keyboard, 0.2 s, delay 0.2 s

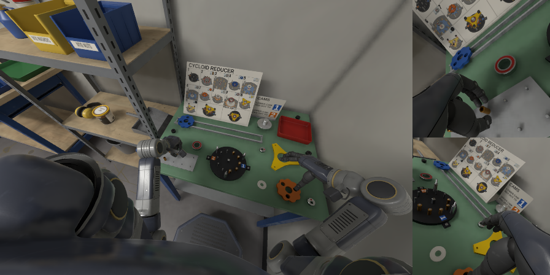R 327 516 205, -23 97 10, -23 -16 96, 96, tips 15 -12 123, 21 106 124, 4 106 125, -13 107 122, -28 104 102. L -150 613 355, 0 100 0, -24 0 -97, 21, tips 15 -29 124, 24 -64 125, 6 -65 125, -10 -40 66, -21 -39 59. Base. Head 16 54. Camera 643, 0 81 59, 100 0 0

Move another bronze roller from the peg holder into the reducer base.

L> x8 thumb 0 -2 0 index 0 2 0 middle 0 3 0
